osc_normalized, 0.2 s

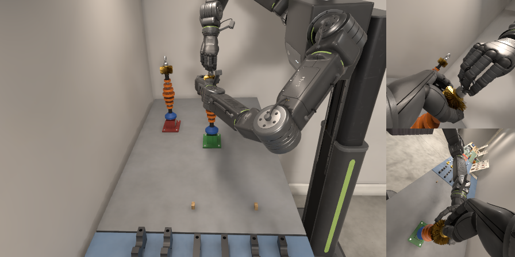R 402 -67 343, -3 -21 -98, 10 97 -21, 3, tips 11 30 104, 17 45 105, 3 47 106, -11 49 102, -23 43 92. L 416 -65 297, -43 -90 -9, -90 43 -1, 49, tips 12 -8 105, 18 -70 105, 3 -70 105, -10 -70 102, -24 -67 92. Base. Camera 412 975 663, 7 -87 -49, -100 -5 -4

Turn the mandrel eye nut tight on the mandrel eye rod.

[0.005, 0.011, -0.005, -0.002, 0.000, -0.179, 1.00, -0.005, 0.007, -0.002, 0.000, 0.000, 0.000, 0.000, 0.000, 0.000, 0.000, 0.000, 0.000, 0.000, 0.000, 0.000, 0.000, 0.000, 0.000, 0.000, 0.000, 0.000, 0.16, 0.000, 0.000, 0.000, 0.000, 0.000, 0.000, 0.000, 0.000, 0.000, 0.000, 0.000, 0.000, 0.000, 0.000, 0.000, 0.000, 0.000, 0.000]
